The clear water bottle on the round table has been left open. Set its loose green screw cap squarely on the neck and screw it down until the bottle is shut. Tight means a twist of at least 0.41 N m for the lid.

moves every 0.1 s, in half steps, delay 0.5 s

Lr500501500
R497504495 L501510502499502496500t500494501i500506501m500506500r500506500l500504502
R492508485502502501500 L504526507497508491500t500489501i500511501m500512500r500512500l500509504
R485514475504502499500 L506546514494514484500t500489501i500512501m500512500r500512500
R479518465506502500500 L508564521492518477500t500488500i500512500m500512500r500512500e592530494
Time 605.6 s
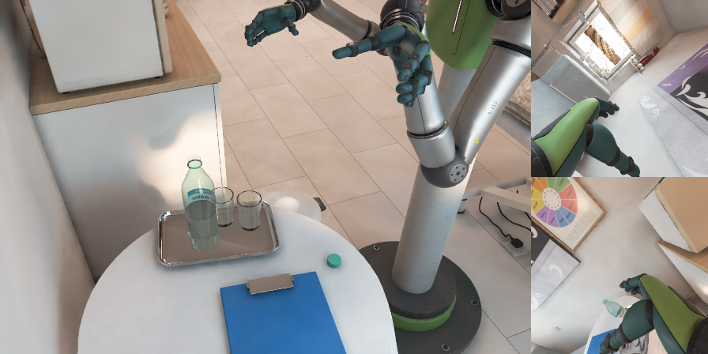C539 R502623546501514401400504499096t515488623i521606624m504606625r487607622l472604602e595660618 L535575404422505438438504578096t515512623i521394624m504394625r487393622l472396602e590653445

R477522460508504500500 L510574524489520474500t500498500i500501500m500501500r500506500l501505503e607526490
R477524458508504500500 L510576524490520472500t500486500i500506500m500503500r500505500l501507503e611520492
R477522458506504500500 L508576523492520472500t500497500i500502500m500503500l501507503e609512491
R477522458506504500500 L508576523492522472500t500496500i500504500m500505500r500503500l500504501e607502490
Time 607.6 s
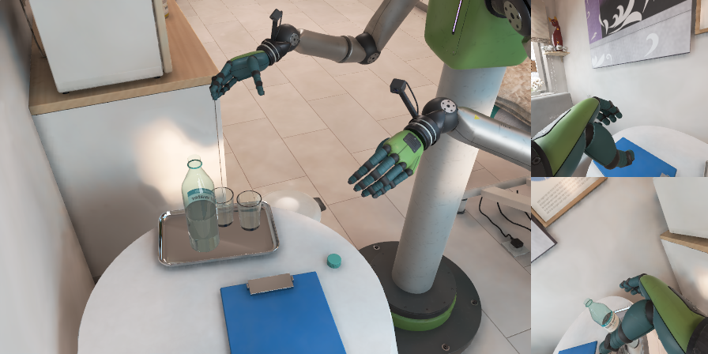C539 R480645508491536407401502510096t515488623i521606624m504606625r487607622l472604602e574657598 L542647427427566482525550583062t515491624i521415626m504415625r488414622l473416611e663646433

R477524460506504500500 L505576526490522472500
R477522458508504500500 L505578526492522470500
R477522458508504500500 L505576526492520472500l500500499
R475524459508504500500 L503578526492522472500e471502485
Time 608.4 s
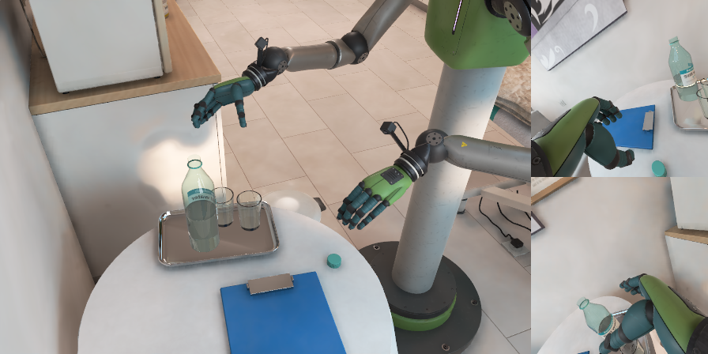C539 R469655490487546412401500515096t515488623i521606624m504606625r487607622l472604602e562651586 L545682439457590489568540561062t515491624i521415626m504415625r488414622l474416610e662640424

hold
Ll500500499
hold
R500498500e490494514 Ll499495498
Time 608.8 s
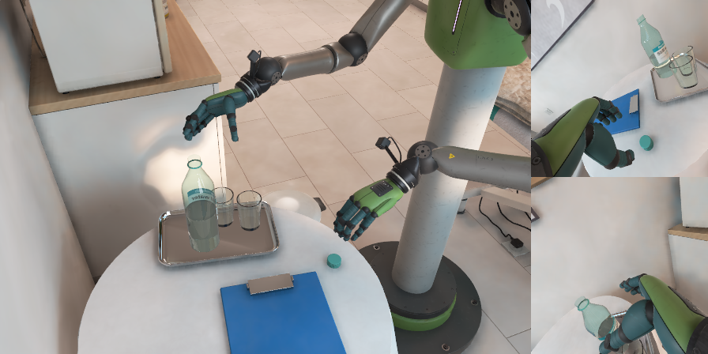C539 R465659483485549414401500517096t515488623i521606624m504606625r487607622l472604602e560649577 L546695443469595488580532550062t515491624i521415626m504415625r488414622l474419611e656641422

Re471482533
Re460472542
Re458468542
Re459464538 Ll500500499
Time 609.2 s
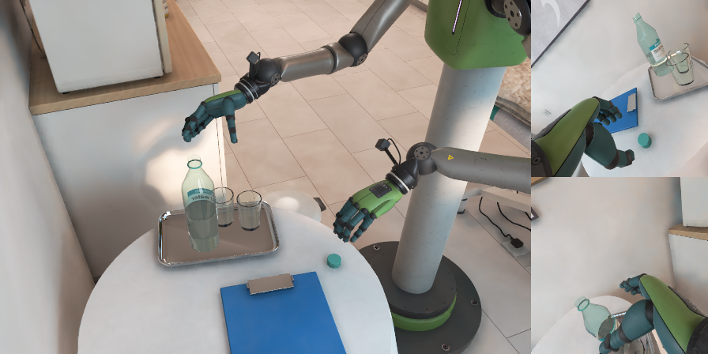C539 R465660482485550414401500517096t515488623i521606624m504606625r487607622l472604602e559648576 L547696443471595488582531548062t515491624i521415626m504415625r488414622l474418611e656641421

R500500500e461460534
R500498500e460458530
Re461454526 Ll498493498
Re462452522 Lt500499500l498492498
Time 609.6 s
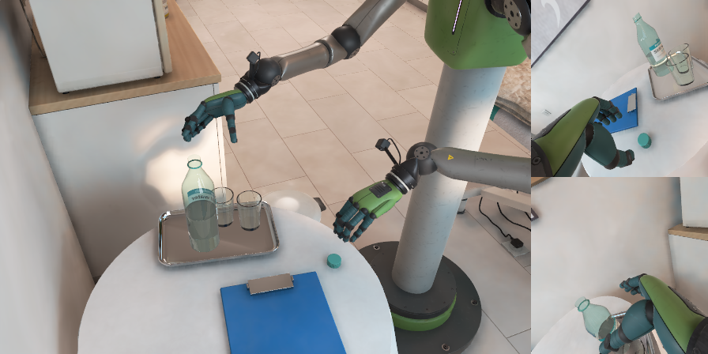C539 R465660482485550415402500517096t515488623i521606624m504606625r487607622l472604602e554645581 L547696444471595488582531549062t515491624i521415626m504415625r488414622l473416611e656641421

R497506489502500501500e470460502 L494508498501500496500t500498500i500501500r500503500l499497498
R494516471502502501500e483480472 L489520497505500489500t501487500i500506500m500503500l499499499
R490530449502504499500 L479536494508500480500t500498500i500502500l499496499
R485542431502504499500 L471550493510500474500t500490499i500505500m500504500r500501500l499497498
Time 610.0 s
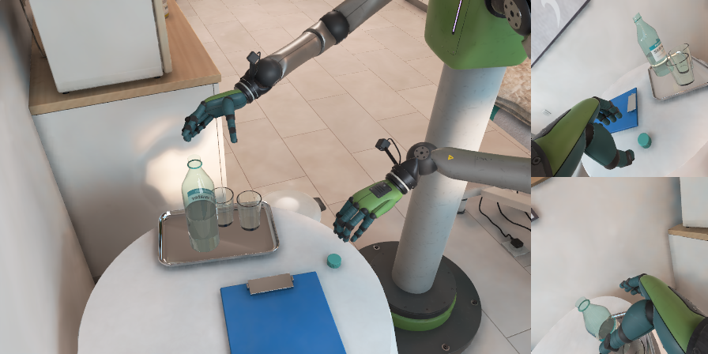C539 R465660482485550415402500517096t515488623i521606624m504606625r487607622l472604602e546637588 L547696443471595488582531549062t515491624i521415626m504415625r488414622l474419611e656641421

R484550422e510492390 L469558493513500471500t499505500i500499500m500501500
R485548425e507474385 L473560492513500471500l499498499
R486538435e512468391 L479558494509500478500l499497499
R490530451e519470401 L487556496
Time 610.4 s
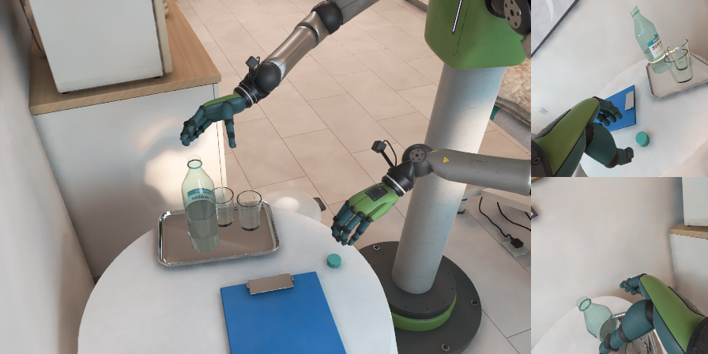C539 R464662478484550415402500519096t515488623i521606624m504606625r487607622l472604602e540630588 L545699443477597491583525549053t516485624i521418626m504416625r488416622l473418611e653642421

R493520467 L494544498
R496512478 L498526499500500500500
R500510487 L498512499
L500506500
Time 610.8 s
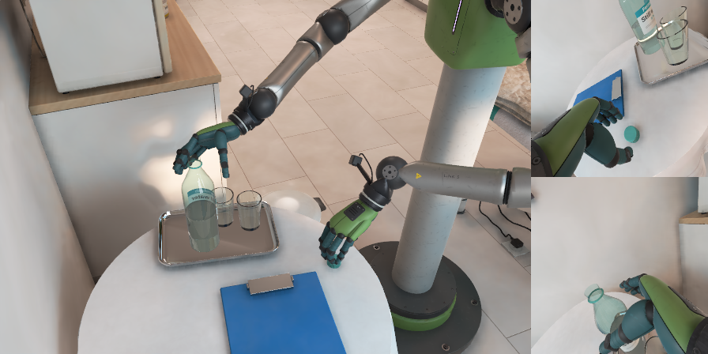C539 R460672462483551416402500520096t515488623i521606624m504606625r487607622l472604602e542627566 L540712442498600499586503550054t515487624i521418626m504418625r488417622l473418611e641645420

hold
hold
Lt501499500m500501500l499496498
Rt500505501i500495501m500495500r500495500l500497502 Lt501495500i500505500m500505500r500505500l499496498
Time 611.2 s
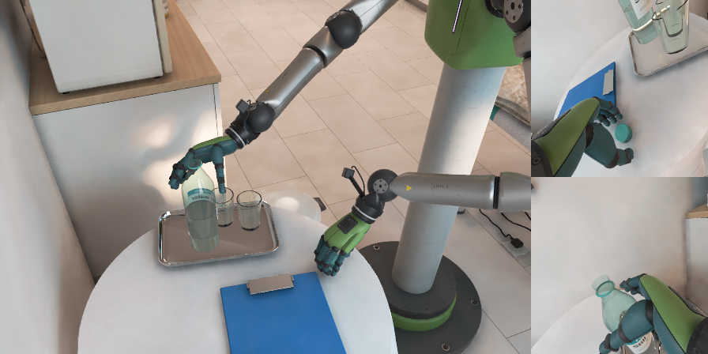C539 R459676456483551416402500520096t515488623i521606624m504606625r487607622l472604602e546622548 L538720441500600500586500550056t514489624i521418626m504418625r488417622l473418611e637648423

Ll499496498
Rt500504501i500495501m500495500r500495500l500497502 Lt500495500i500505500m500505500r500505500
Rt500506500i500495500m500495500r500495500l500496502 Lt500496500i500505500m500505500r500505500l499497498
Rt500506500i500495500m500495500r500495500 Lt500496500i500505500m500505500r500505500l499497498
Rt500505500i500496500m500495500r500495500l500497501 Lt500496500i500506500m500505500r500505500l499492498
Rt500505500i500496500m500495500r500495500 Lt500496500i500506500m500505500r500505500
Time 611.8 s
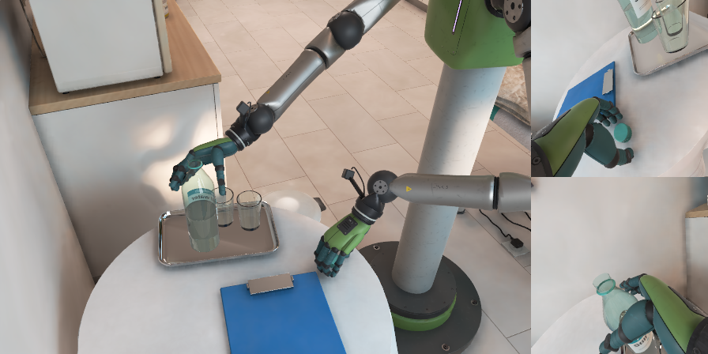C539 R459676456483551416402500520096t515489623i521604625m504605625r487605622l472604603e548622546 L539721441500600500586500550053t515487624i521419626m504419625r488418622l473418611e637648423

Rt500506500i500495500m500495500r500495500 Lt500496500i500506500m500505500r500505500
Rm500495500r500495500l500496502 Lt500496500i500506500m500505500r500505500
Rt500505500i500496500m500495500r500495500l501491504 Lt500496500i500506500m500505500r500505500
Rt500505500i500495500m500495500r500495500l501486503 Lt499500500i500501500m500505500r500505500
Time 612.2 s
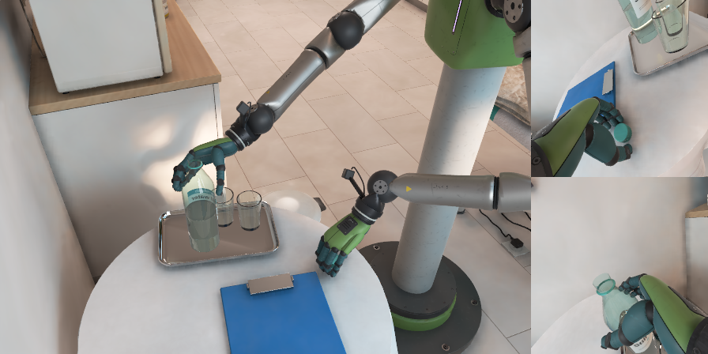C539 R459676456483551416402500520085t515497624i521596626m504598625r488598622l472599605e548622546 L539721441500600500586500550041t515482625i521425626m504426625r488425622l473418611e637648423

Rt500505500m500499500r500501500l500491502 Lm500502500r500505500
Rt499500500i500495500m500501500l500496500 Lt501488497i500508498m500502499r500506500
Ri500495500l500497500 Lt502477494i499513496m500504498l501501500
Rt500507500i500497500m500497500r500499500l500501500
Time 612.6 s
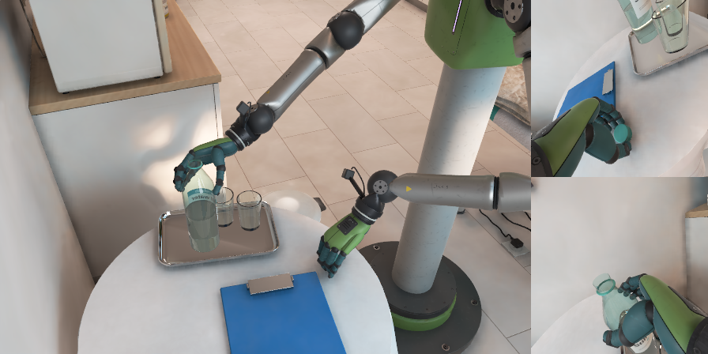C539 R459676456483551416402500520074t515503624i521591625m504593625r488593622l472597606e548622546 L538721441500600500586500550031t515478625i521432626m504432625r488430622l472410609e637648423

Rt501521499i500493500m500494500r500498500 Lm500506498
Rt502531496i500487499m500492499r500496500 Li500513496l500501500
Rt502530496i499485499m500491499r500496500 Lt502479494i500514496l500502501
Rt501529496i499483499m500489499r500495500l500498500 L498494499
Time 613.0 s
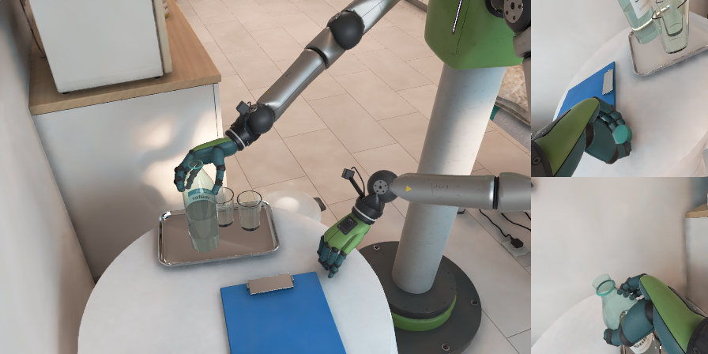C539 R459676456483551416402500520068t515506624i521587625m504591625r488592622l472584610e548622546 L539721441500600500586500550028t515477625i521434626m504435626r488438622l472410609e637648423

Rt501529495i499482498m500488498 L498482499t502478494
Rm500488499 L494458498500494500500m501507497l500499500
Rt501530495r501495500 L487430496500488500500t502477493i499515495
L477410493500482500500e479492487
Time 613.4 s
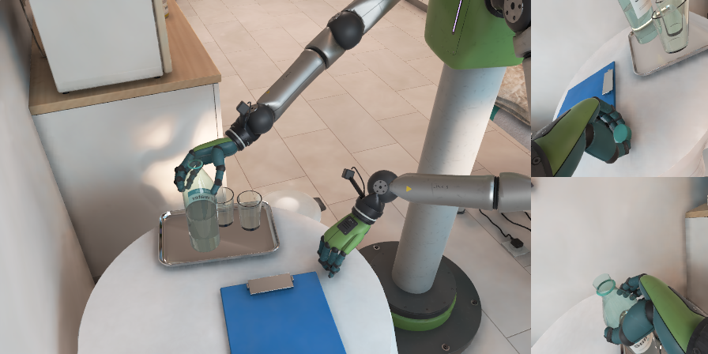C539 R459676455483551416402500520064t516509624i521586625m504590625r487591622l472585610e548622546 L539721441500600500586500550026t515475624i521434626m504435625r488440622l473411609e637648423

L467404490500476500500t502474492i499517495m500508497e462498493
L459406490501474498500t503473491
L451406489501474498500
L445410490500474500500i498517494
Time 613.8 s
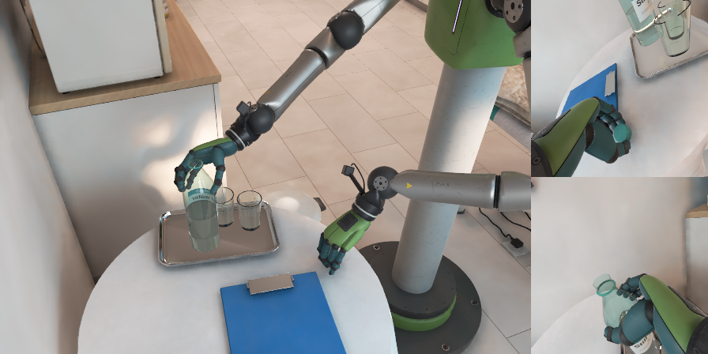C539 R459676456483551416402500520063t516509624i521585625m504589625r487590621l472583610e548622546 L538716441500600500586500552025t515475624i522434626m504435625r488440622l472412610e637648422

L440414490500474500500
L435414493500474500500
L433418494500474500500
L428422497500472500500
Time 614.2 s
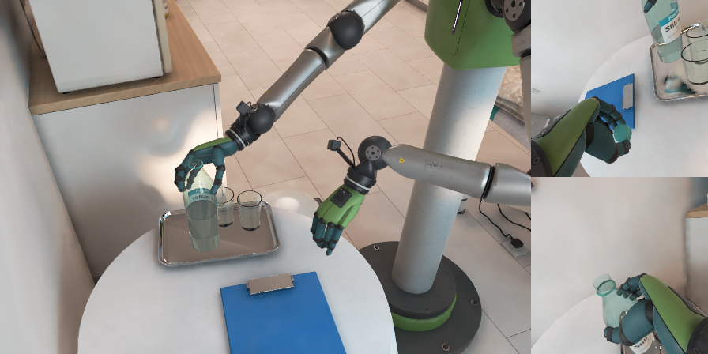C539 R459676456483551416402500520063t516509624i521584625m504589625r488590621l472583610e548622546 L531696439500600500576500565025t515474624i522434626m504435625r488440622l472412610e630647421

L425428500501474498500e391476530
Rt500531495i500484499m501490499 L421428506501474498500
L420432507498474499500
L415438512500474500500
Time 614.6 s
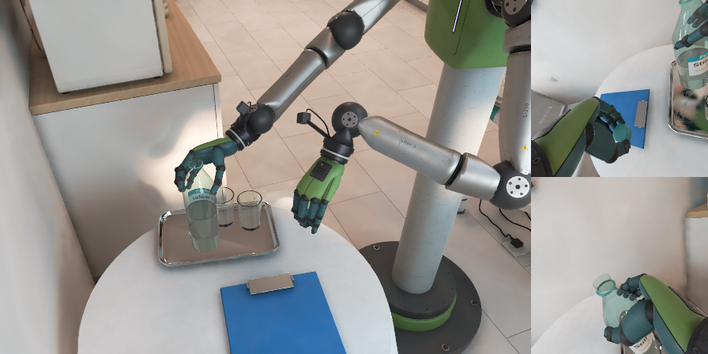C539 R459676456483551416402500520063t516509624i521584625m504589625r488590621l472583610e548622546 L519677437500600500562500579025t515474624i521434626m504435625r488440622l472412610e612650426

L411444517500474500500
L409450525500474500500
L409456531500474500500
L407468539499472502500
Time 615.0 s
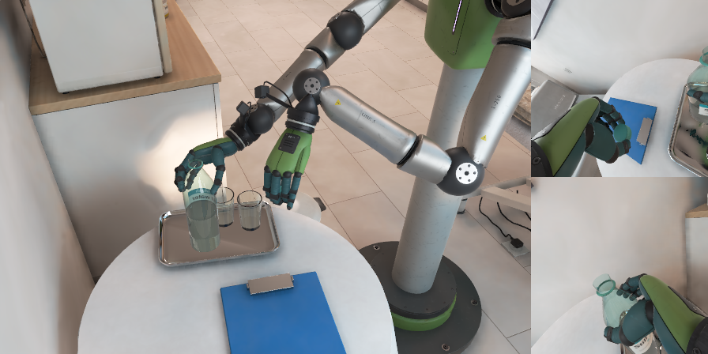C539 R459676456483551416402500520063t516509624i521584625m504589625r488590621l472583610e548622546 L502661437500600501544499590025t516474624i521434626m504435625r488440622l472412610e589645433

L408482548499474502500
L419502555498476499500
L433522555498480499500
L457534546499488502500
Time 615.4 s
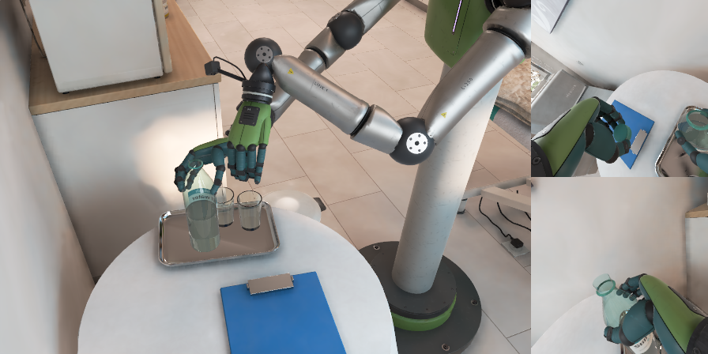C539 R459676456483551416402500520063t516509624i522584626m504589625r488590621l472583610e548622546 L483648441501600501526499597025t516474624i521434626m504435625r488440622l472412610e566634445

L481530528
L495522511499498502500e499494504
hold
hold
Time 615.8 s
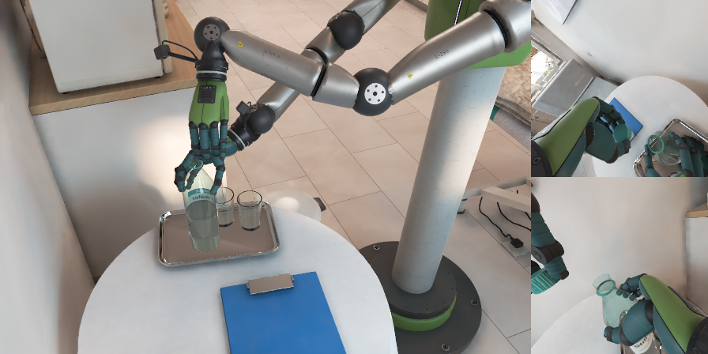C539 R459676456483551416402500520063t516509624i522584626m504589625r488590621l472583610e548622546 L464644450501600500506500600025t516474624i521434626m504435625r488440622l472412610e548615462

hold
L498512499
Rt499530495i498484498 L496520499
L498522499
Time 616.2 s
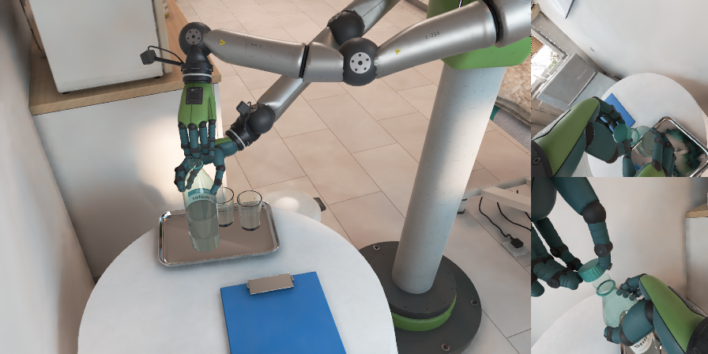C539 R459676456483551416402500520063t516509624i522584626m504589625r488590621l472583610e548622546 L458649457500600500501500600025t516474624i521434626m504435625r488440622l472412610e544607471

L500518500e499500496
L500516500e500498494
L499512498502504501500e502504488
L499508498502524501500e515536463
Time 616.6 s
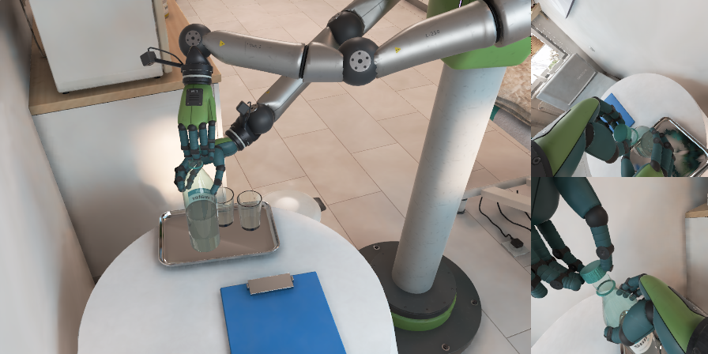C539 R459676456483551416402500520063t516509624i522584626m504589625r488590621l472583610e548622546 L458650457500600500500500600025t516474624i521434626m504435625r488440622l472412610e544607471

L501504498500548500500e531562438
L501504498500572500500e545572420
R500502500 L501504498500590500500t501473491m501508497e554566410
L503504497501598502500e556556417
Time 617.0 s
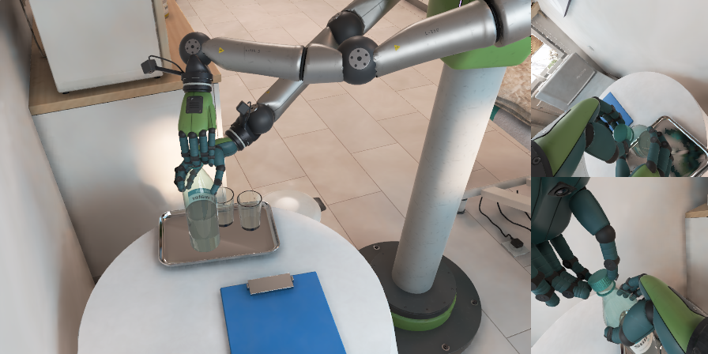C539 R459676456483551416402500520063t516509624i521584625m504589625r488590621l472583610e548622546 L458654457500600499500501600025t516474624i521434626m504435625r488440622l472412610e544606471

L503504497501600502500
L503502497500598500500
L501502496500598500500
L501502496501598502500
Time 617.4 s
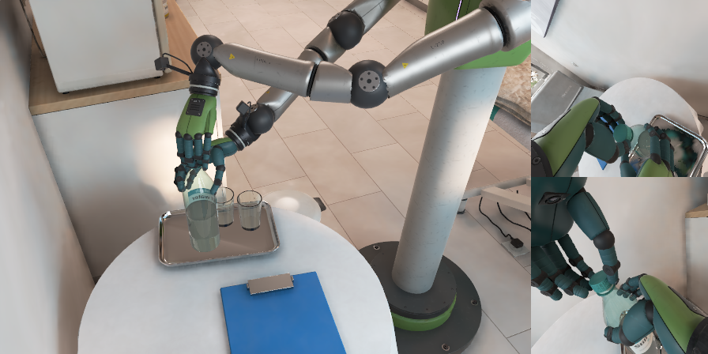C539 R459676456483551416402500520063t516509624i521585625m504589625r488590621l472583610e548622546 L458655457500600500533500595025t516475624i521434625m504435625r488440622l472412610e549616460

L501502496501600502500
L501500496501600502500
L501500496502598501500
L499500496502598501500
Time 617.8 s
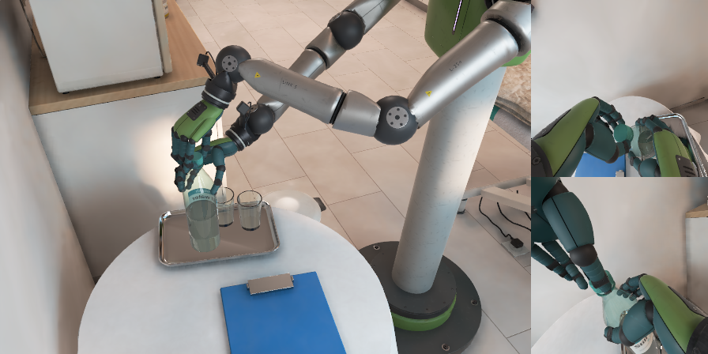C539 R459676455483551416402500520063t516509624i521584625m504589625r488590621l472583610e548622546 L458655457501600500587500549025t516475624i521434626m504435625r488440622l472412610e560625443

L499502496501594502500
L499500498501582502500
L499500498499564502500t500480494i499514496m500506498
L499500498499538502500t500493498i500505499m500502499
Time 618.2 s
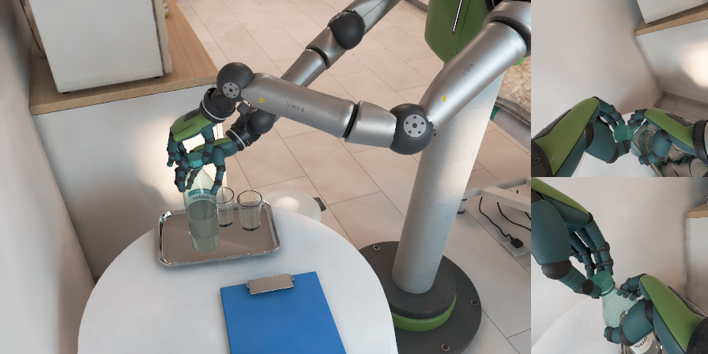C539 R459676455483551416402500520063t516509624i521584625m504589625r488590621l472583610e548622545 L459656457500600500598500479025t516475624i521434626m504435625r488440622l472412610e563623435

Rt498530495i500484499 L501500498t500501500i500499500m500499500
Lt500502500i500499500m500499500r500498500
Lt499502500i500499500m500499500r500497500l500498499
Lt499502500i500499500m500498500r500496500l500497499
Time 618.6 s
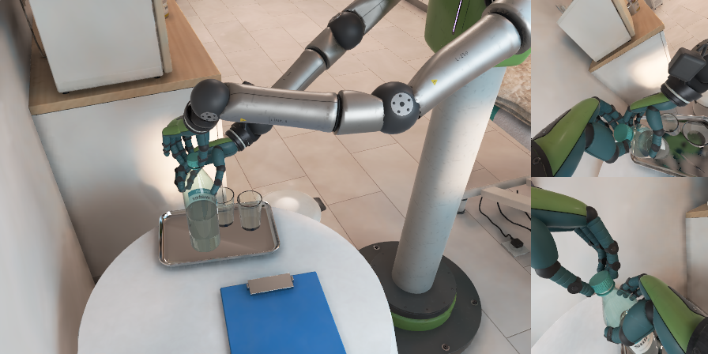C539 R459676455483551416402500520063t516509624i521585625m504589625r488590621l472583610e548622545 L459656456500600500564500423025t516474624i521434626m504435625r488440622l472412610e554612440

Lt499505500i500495499m500494499r500494500l500493498
Lt499507500i499491499m500490500r500489500l500492497
Li499491499m500492500r500489500l500493497
Li500496500r500490500l500497499
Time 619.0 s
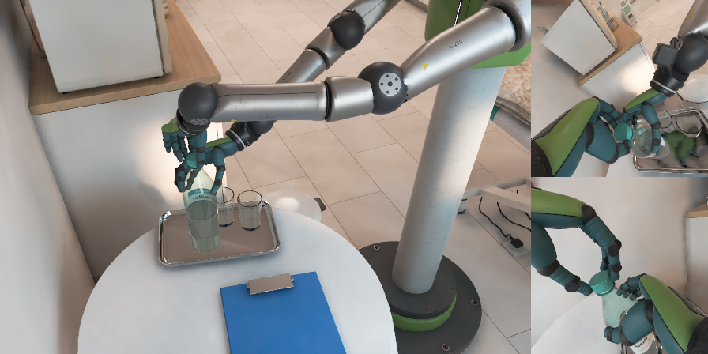C539 R459676455483551416402500520063t516509624i521584625m504589625r488590621l472583610e548622545 L459656456500600500550500413029t517476624i521431626m504433625r488440622l472412610e550607444

Li500501500
Ll500502501
Ll500503501
Ll500504502
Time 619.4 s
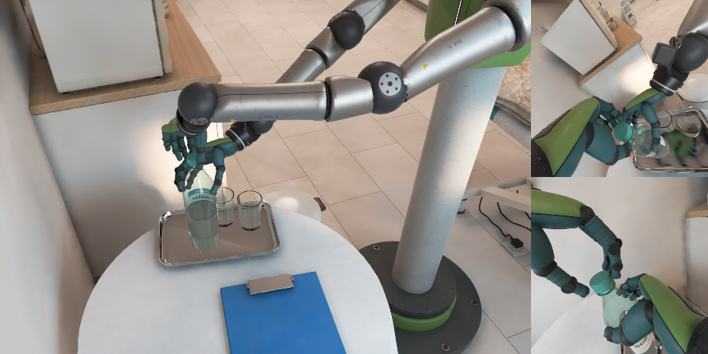C539 R459676455483551416402500520063t516509624i522584626m504589625r488590621l472583610e548622546 L459656456500600500550500413039t516481624i521426625m504427625r488432622l472407608e550606444

Ll500503501
Rt498536492i499481497m501488498r500494500 L500500500500496500500t500501500i500499500m500499500r500499500l500502501
Rt500546487i499475496m501484498r501493500 L498500499501474498500l500503501
Rt500547486l501499500 L501502498501448498500l500504501
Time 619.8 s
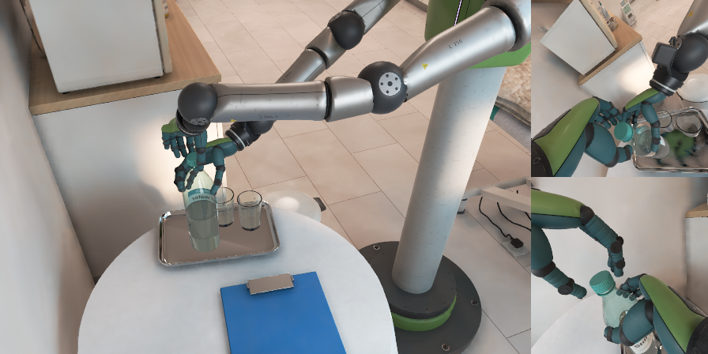C539 R459676455483551416402500520063t516509624i522584626m504589625r488590621l472583610e548622546 L459656456500600500550500413046t515484624i521422625m504423625r488423622l472404607e550606444

Rt500548485i498473495m500483497r501492500l501498500 L502502501501426498500l500501500e555582471
Rm500482497 L502500501500410500500l500503500e550582492
L499498498500400500500l500504500e539564501
L499500498500400500500t500499500i500501500m500502500r500502500l500502500
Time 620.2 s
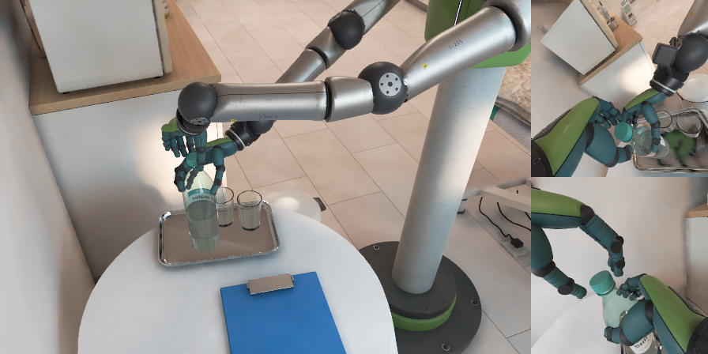C539 R459676456483551416402500520063t516509624i522584626m504589625r488590621l472583610e548622546 L459656456500600500550500414046t515484624i521423625m504422625r488422622l472408608e551607443

L500502500499398498500t500497500m500501500r500503500l500506500
L499502502499398498500t501484498i500508499m500504499l500508500
L498498501500408500500t500497500i500503500m500502500l500503500
L498500501498426499500t500488498i500507499m500505499l500503500
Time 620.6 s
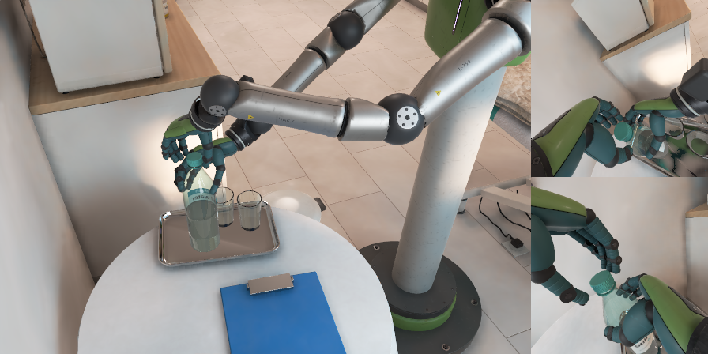C539 R459676455483551416402500520062t516510624i521584625m504589625r488590621l473583609e548621545 L459656457501600500587499450048t515485624i521422625m504422625r488422622l472412609e561622438

L499500502498456499500t500506501i500498501m500500501
L499502502499484498500t500506501
Lt501508501
Lt500499500i500502500m500502500r500502500l500502500
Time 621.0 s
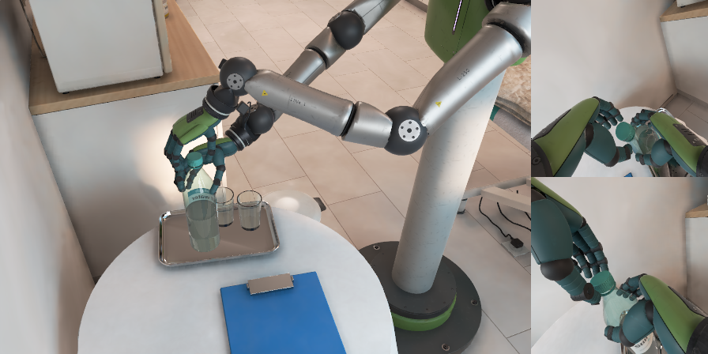C539 R459676455483551416402500520062t516510624i521584625m504589625r488590621l473583609e548622546 L459655456500600501597500523041t516480624i521425625m504423625r488424622l472420609e563629443

L500500500t500494500i500506500m500506500r500505500l500505500
Lr500505500l500505500
Lt500495500i500506500m500505500r500505500l500505500
Lt500495500i500506500m500506500r500505500l500505500
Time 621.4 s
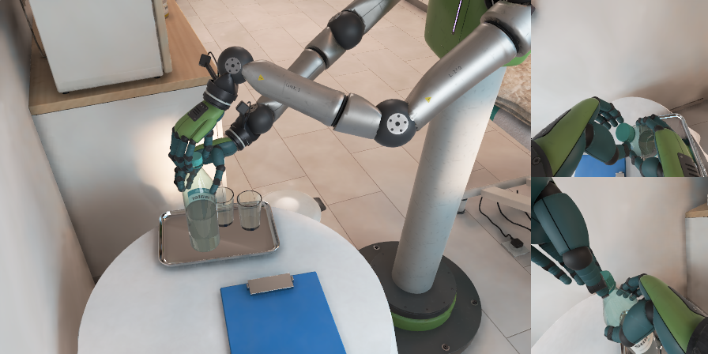C539 R459676456483551416402500520062t516510624i521584625m504589625r488590621l473583609e548622546 L458655457499600500583501555036t515478624i521427625m504426625r488424622l472422609e560629449

Lt500500499i500501500m500506500r500505500l500505500
Lt500501500m500506500r500505500l500505500
Lm500506500r500505500l500505500
Lm500503500r500505500l500505500
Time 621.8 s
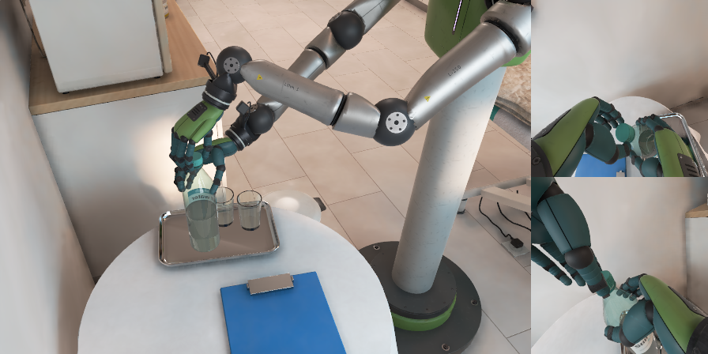C539 R459676456483551416402500520062t516510624i521584625m504589625r488590621l473583609e548622546 L458655457500600500583500556032t515478625i521431626m504430626r488429622l472427609e560629449

Lt501487497i500508498m500503498r500505500l500505500
Lt502477494i500513497m501505497
Lt502474492i500515496m501507497
Lt503471490i499517494m501508496
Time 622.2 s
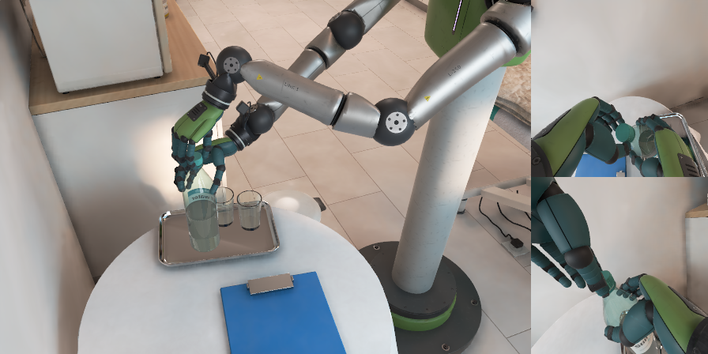C539 R459676456483551416402500520062t516510624i521584625m504589625r488590621l473583609e548622546 L458655457500600500583500556028t515478624i521432626m504437626r488435622l472433609e560628449

L500500500500520500500t503469489i499519494m500509496
L500500500500548500500
L500500500500576500500t503470489
L500500500502598501500t504469488i498521493m501509496
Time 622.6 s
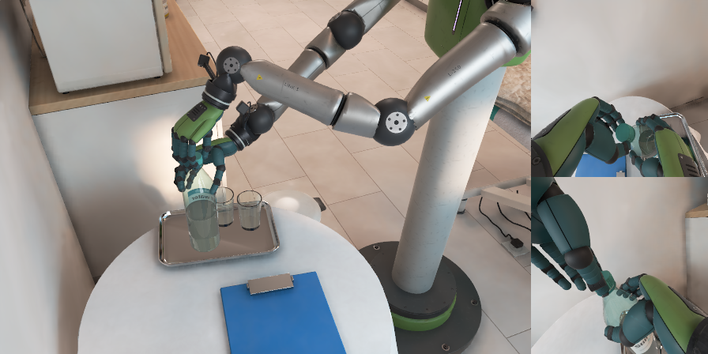C539 R459676456483551416402500520062t516510624i521584625m504589625r488590621l473583609e548622546 L458655457500600500583500556025t515476624i521433626m504438625r488441622l472439609e560629449

L502500501502606501500t504465485i498524491m501511495
L502500501501602502500t505461482i498527489m501512494
L501500502501592502500t505460481i499528489m501513494
L502498501502576501500
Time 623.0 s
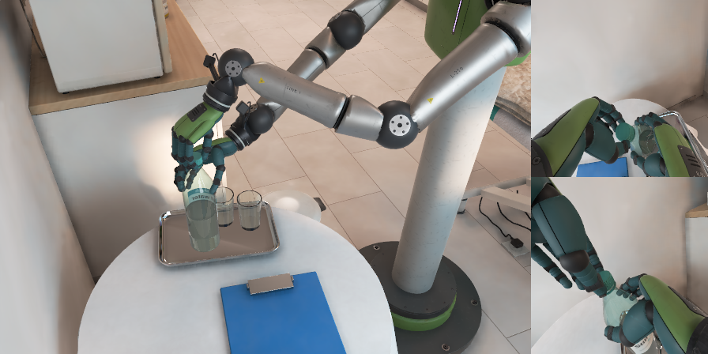C539 R459676456483551416402500520061t516510624i521584625m504589625r488590621l473583609e548622546 L458655457500600500591500541023t515474624i522433626m504439625r488441622l472439609e561629446

L501498502502550499500
L501498502502522499500
hold
hold
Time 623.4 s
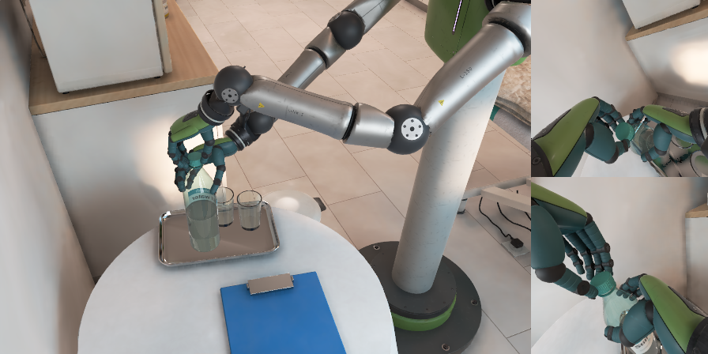C539 R459676455483551416402500520061t516509624i521583625m504588625r488590621l473583609e548622546 L459656457500600499595500468023t515473624i520432626m504438625r488441622l472439609e563625438

Lt507464485i496526490m500513495
Lt503483495i497512497m500506498
Lt500501500i499500500m501500500
Li500499500m501499500r500499500l500499500
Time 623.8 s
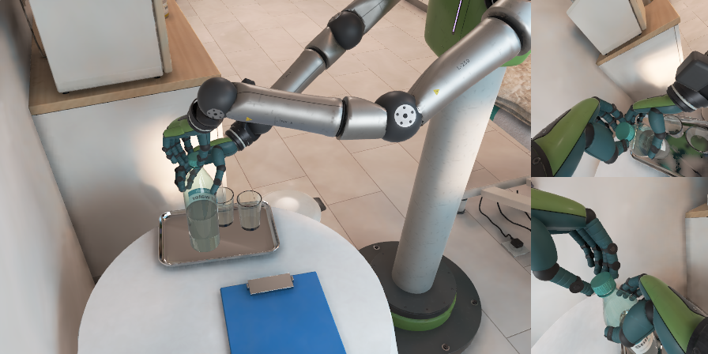C539 R459676455483551416402500520061t516509624i521583625m504588625r488589621l473582609e548622546 L459656456499600500576501436022t513472623i525433626m504437625r488441622l472439609e558619439

Lt500501500i501499500m500499500r500498500l500498500
Lt500501499i501498499m500499499r500497500l500497500
Lt501503499i501497499m500497499r500495500l500495500
Lt501508500i499492499m500490499r500486500l500486500
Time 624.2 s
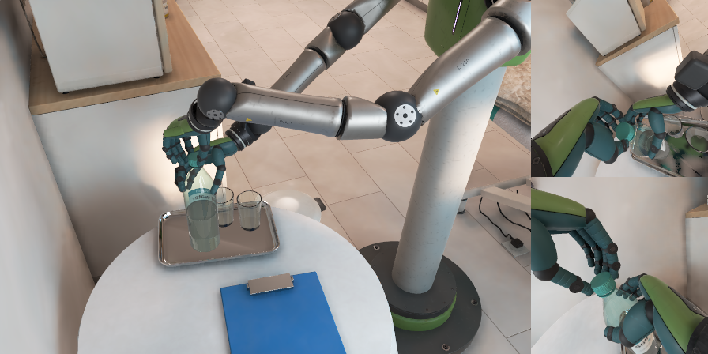C539 R459676455483551416402500520061t516509624i521583625m504588625r488589621l473582609e548622546 L459656456499600501576501435023t513472624i525432626m504437626r488441622l472439609e558619439

Lt502508501i497492500m500487499r500486500l500485500
Lt501505501i497497500m500491500r500489500
Lt501501501i498501500m500498500r500496500l501496500
L500502500498480499500t500502500i499500500m500499500r500496500l501497500
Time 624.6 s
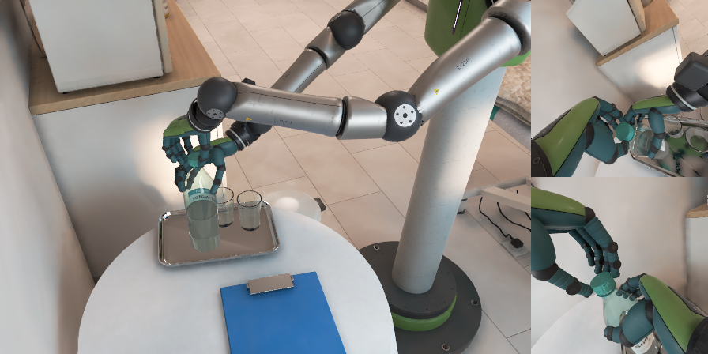C539 R459676455483551416402500520061t516509624i521583625m504588625r488589621l473582609e548622546 L459656456500600501576501435028t513475624i525430626m504434626r488439622l472437609e558619439

L498502499498452499500i499499500
L500502500500428500500m500499500r500498500e528546504
L501502498501410498500t501499500i499501500r500501500e523548520
L498502499501398498500i500501500r500504500l500503500e512538531
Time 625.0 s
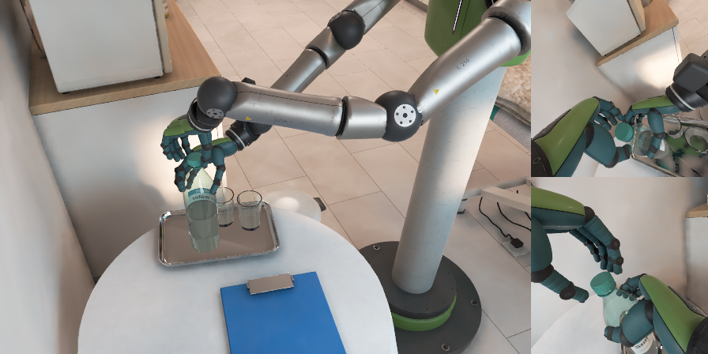C539 R459676455483551416402500520061t516509624i521583625m504588625r488589621l473582609e548621545 L459655457500600500576500435046t514483624i523422625m504422625r488425622l472422609e558619439

L498500499498392499500t501487499i500507500m500503500r500503500
L498500499498402499500t500498500i500502500m500502500l500501500
L498500501498418499500t500492499i500505499m500503500l500501500
L498500501498448499500t500504501i500498500
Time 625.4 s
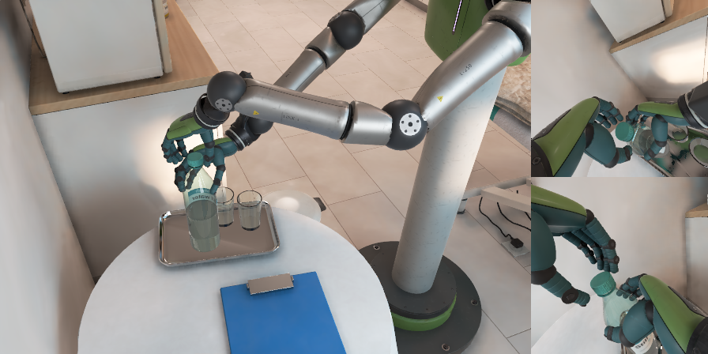C539 R459676455483551416402500520061t516509624i521583625m504588625r488589621l473582609e548621545 L459656457500600500593500462048t514484624i521422625m504421625r488421622l473419609e562625439

Rt499548485m501484497l500498500 L500500500498478499500
R502502499502500501500 Lt501504500
Lt501500500i500501500r500501500
R500502500 Lt500495500i500505500m500504500r500505500l500504500
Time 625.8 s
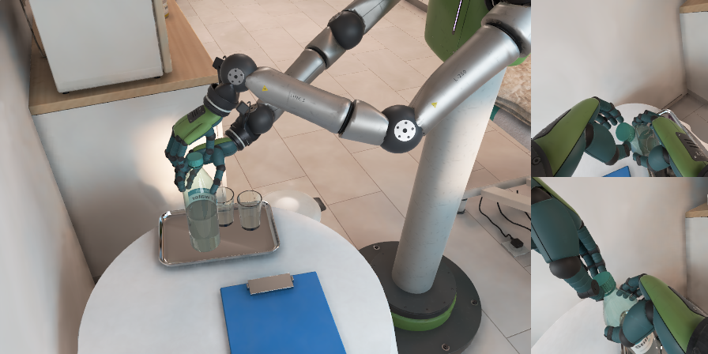C539 R459676456483551416402500520061t516509624i521583625m504588625r488589621l473582609e548621545 L459656456500600501593500536037t515477624i521427625m504423625r488424622l473422609e562631447

R500502500500500500500 Lt500495500r500505500
Lt500496500i500505500m500505500r500505500l500504500
Lt500501500i500505500m500504500r500505500l500504500
Li500505500m500504500r500505500l500505500
